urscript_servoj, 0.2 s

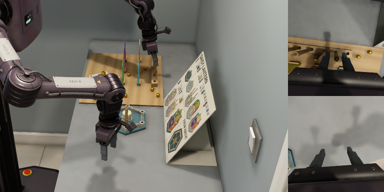R joints 65 44 -86 86 -75 -16 140, 481 -231 95, -1 0 -100, -19 -98 0, 64. L joints 74 62 -100 79 -52 -10 118, 546 422 107, 25 5 -97, 21 -98 0, 34. Torso joints 851. Base. Camera 768 -1345 1123, -13 82 -57, 98 18 4
servoj([1.1326, 0.7754, -1.5006, 1.4949, -1.3022, -0.2848, 2.4352]) # right
rq_move(108) # right
servoj([1.2925, 1.0794, -1.7435, 1.3762, -0.9029, -0.1753, 2.0530]) # left
rq_move(177) # left
set_torso([0.851])
set_base([0.000, 0.000, 0.0000])

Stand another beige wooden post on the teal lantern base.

servoj([1.2684, 1.0660, -1.7460, 1.3546, -0.8742, -0.1755, 2.0451]) # left
set_base([0.000, 0.000, 0.0001])
